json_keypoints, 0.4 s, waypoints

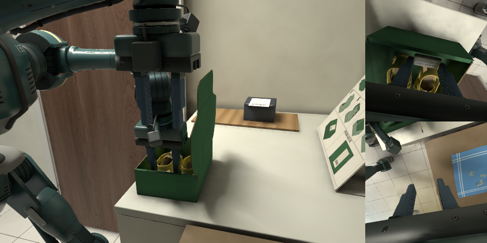R 561 -145 253, 0 1 -100, 100 -9 0, 40. L 496 36 60, 0 13 -99, -100 1 0, 46. Base. Camera 692 -508 382, -25 91 -33, 97 25 -3
{"right": {"points": [560.9, -146.0, 372.7, 531.1, -142.2, 252.7, 590.9, -147.5, 252.7]}, "left": {"points": [496.3, 19.8, 179.3, 463.5, 35.9, 60.3, 529.5, 35.2, 60.3]}, "base": [0.0, 0.0, 0.000]}

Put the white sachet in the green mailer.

{"right": {"points": [561.0, -145.9, 372.7, 531.2, -142.1, 252.7, 591.0, -147.5, 252.7]}, "left": {"points": [497.0, 22.7, 141.7, 457.2, 39.0, 22.8, 537.3, 37.6, 22.7]}, "base": [0.0, 0.1, 0.000]}
